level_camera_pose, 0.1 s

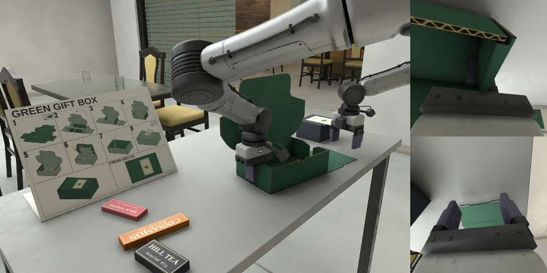R 487 414 1081, 0 100 0, 52 0 -86, 78. L 129 429 860, 0 100 0, -85 0 -53, 9. Base. Camera 458, -1 33 94, 100 3 0
R622604520500600500552500414078 L532607465500600500415500447009 B500500500

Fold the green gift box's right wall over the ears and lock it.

R624610522499600501551501414078 L532609465500600500415500447006
